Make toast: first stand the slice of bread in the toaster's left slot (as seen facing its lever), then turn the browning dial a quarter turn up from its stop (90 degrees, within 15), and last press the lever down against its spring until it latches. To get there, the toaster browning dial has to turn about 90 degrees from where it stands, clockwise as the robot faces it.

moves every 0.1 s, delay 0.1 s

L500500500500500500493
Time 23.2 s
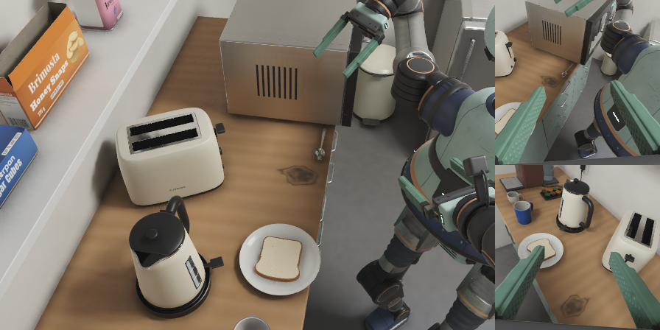C549 R535671474431549446436494576080e598691553 L567661386486544589595482524080e615691316

L493510501499496500500
L481525502498491500488
L474535502497487501500
L471539502496485501491
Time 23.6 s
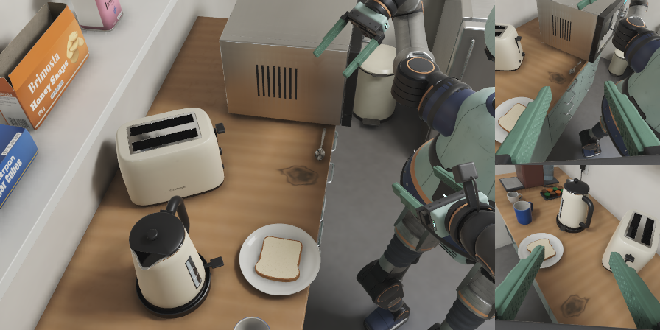C549 R535671474431549446436494576080e598691553 L561668387478545586593482533065e617693315

L471539502496485501500
L470540502497485501492
L470540502497484500500
L471539501496485500491
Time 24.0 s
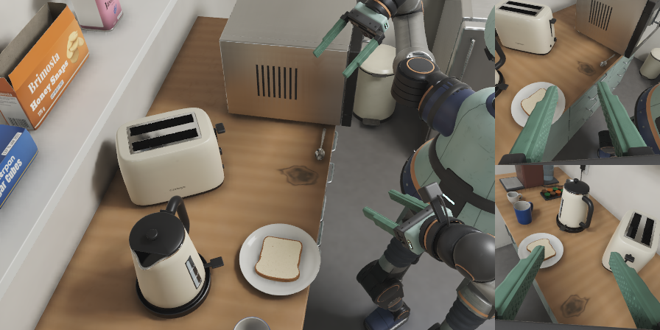C549 R535671474431549446436494576080e598691553 L548686387459549577583486554049e620700314

L471539501496485501500
L471540502496484501492
L471540502496484501500
L472539501496485501492
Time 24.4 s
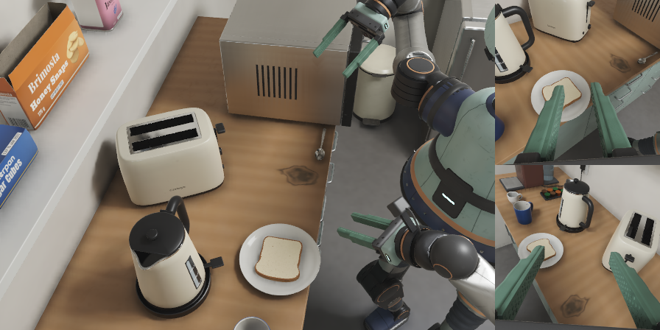C549 R535671473431549446436494576080e598691553 L535703388442553562568490573032e621704314

L472538501496485501500
L472539501496485501491
L472539501497484501500
L471539500497484500493
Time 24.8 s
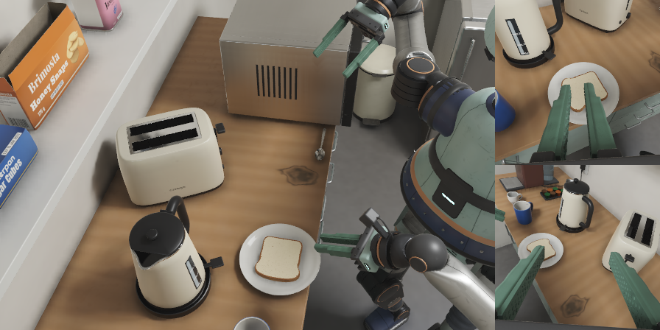C549 R535671474431549446436494576080e598691553 L522721388430556544550495586015e616709318

L472537500496485500500
L474536500496485501500
L482526500497489501500
L492511500
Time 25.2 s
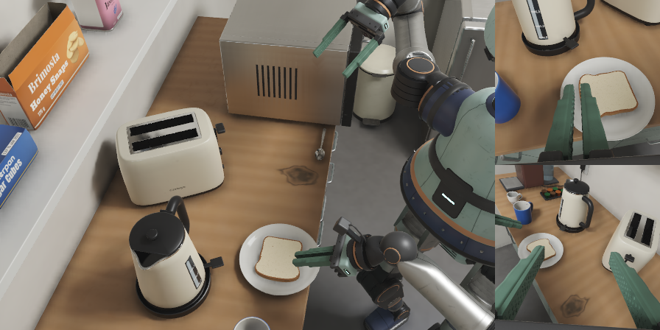C549 R535671474431549446436494576080e598691553 L511737389422557525530499595007e609718325

L498502499
hold
hold
L496508499
L490519497499499498500
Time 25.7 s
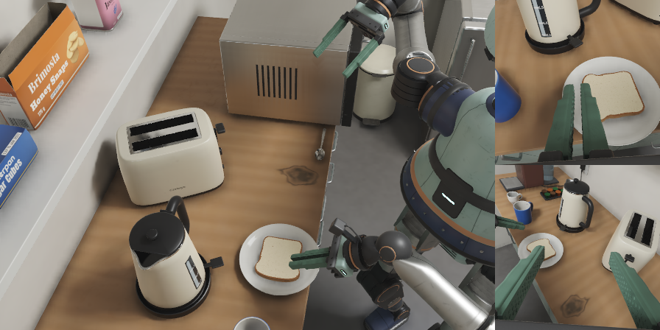C549 R535671474431549446436494576080e598691553 L510738388421557523528500596007e607720327

L483530496499500497500
L479536496499500497500e492506510
L482537496
L488532497500500499500
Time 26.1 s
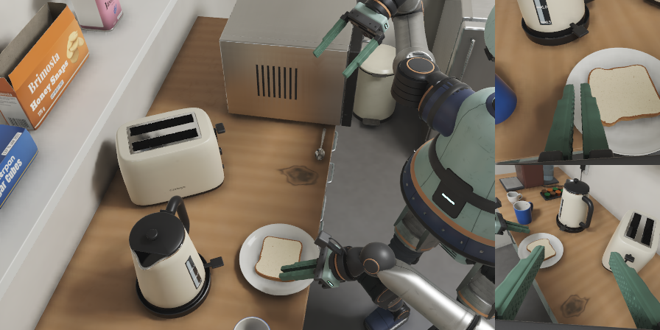C549 R535671474431549446436494576080e598691553 L503750387424561522528500596007e605723331

L496524501
L501517506
L504511510
L507507515
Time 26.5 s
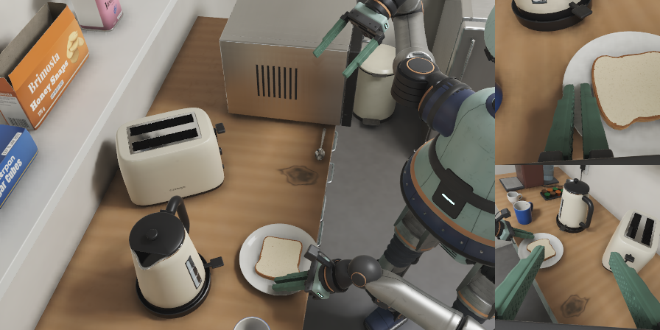C549 R535671473431549446436494576080e598691553 L500762387424561522528500596007e604727334

L508504518
L509503521
L509502522
L509501521
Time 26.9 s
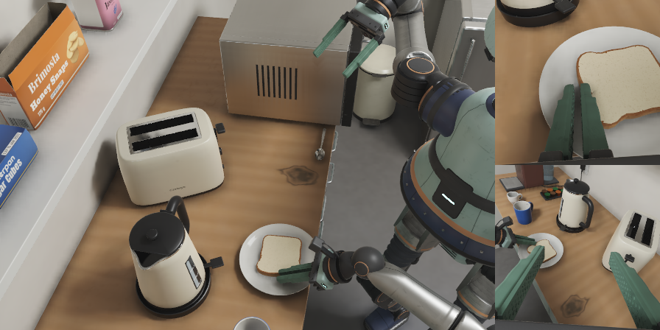C549 R535671473431549446436494576080e598691553 L503764394424561522527500596007e604731337

L507502515
L503501507
hold
hold
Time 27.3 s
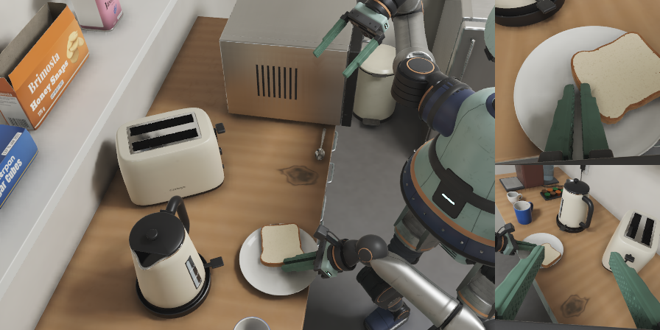C549 R535671474431549446436494576080e598691553 L506764401424561522527500596007e604733340

L501501507
L502501513
L503501517
L504501517e494501509
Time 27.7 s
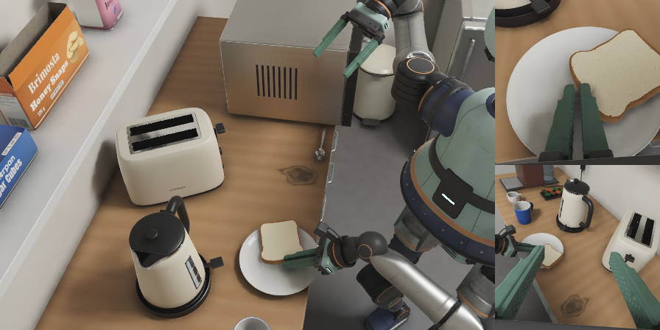C549 R535671473431549446436494576080e598691553 L506765404424561522528500596007e603734342

L503501516
L502500515
L502501509
hold
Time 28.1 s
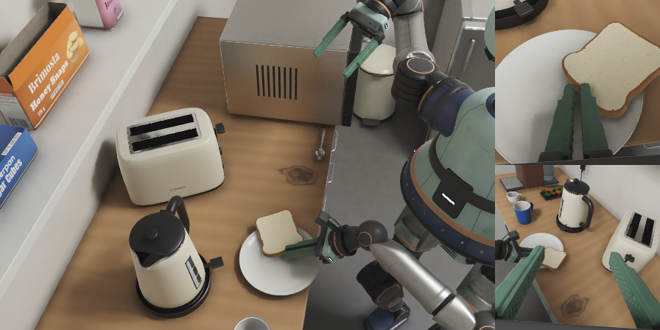C549 R535671473431549446436494576080e598691553 L508765411424561522528500596007e601735346

hold
L500499502
L501497504
L501488501
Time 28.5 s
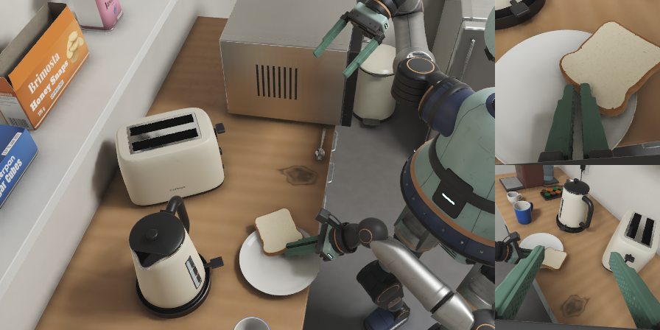C549 R535671473431549446436494576080e598691553 L508765412424561522528500596007e601735346

L502478494
L507471486
L512467480500499500500
L518468474500498500500
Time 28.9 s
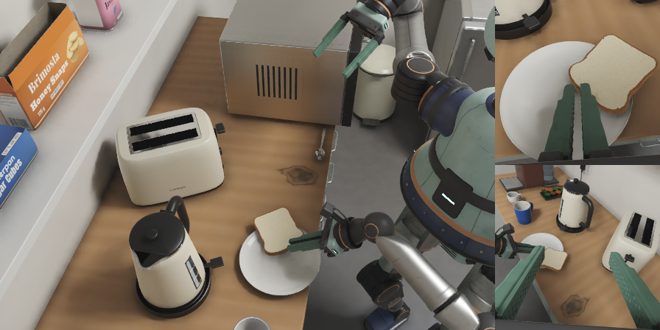C549 R535671474431549446436494576080e598691553 L510754408424561522527500596007e600732343

L523470469500497501500
L524472467500497501500
L524472468500497500500e520484472
L524472468500497500500e522482472
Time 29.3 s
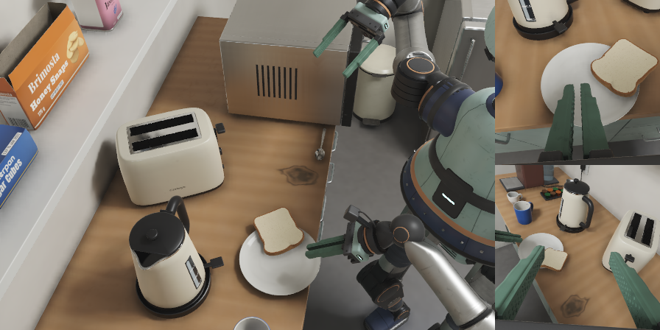C549 R535671473431549446436494576080e598691553 L521741395422560519524500597007e607728332

L525472467500498501500
L524472467500498501500
L524472468501497500500
L522474470501497500500
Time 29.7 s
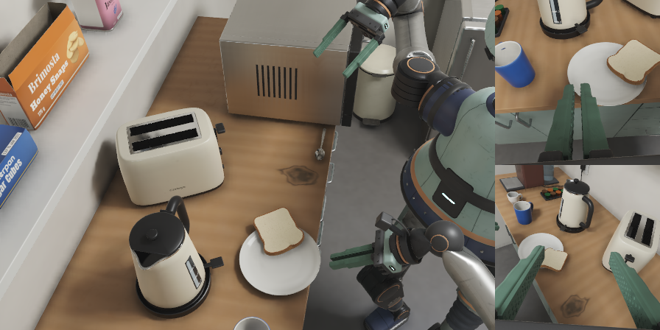C549 R535671473431549446436494576080e598691553 L532728381421559516520500598007e618720321

L519478475500498500500
L511487485
hold
L499499500
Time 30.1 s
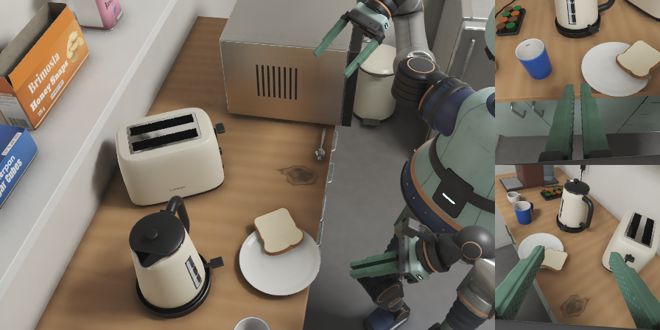C549 R535671473431549446436494576080e598691553 L539721373421559514518500598007e628714314

hold
L500500500
hold
R500502498501499499500
R501504496501497497500e500494499
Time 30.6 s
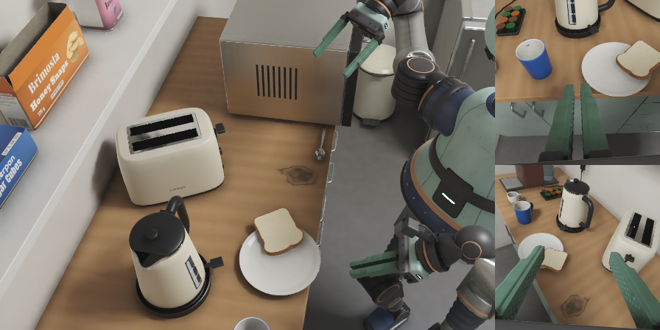C549 R535671473431549446436494576080e598691553 L539720373421559514518500598007e628714314

R502506495501496495500e503494500
R503508493502496494500e500491500
R504510491503494493500e499487499
R505511489503493491500e499486500
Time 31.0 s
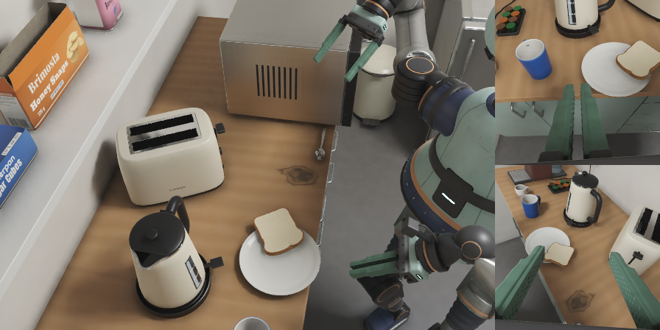C549 R536674471438555444432496573080e598688553 L539721373421559514518500598007e628714314

R507512489502492490500e500483497
R508513488502491489500e500483498
R509513487501490488500e498482497
R509513485501490486500e496477496
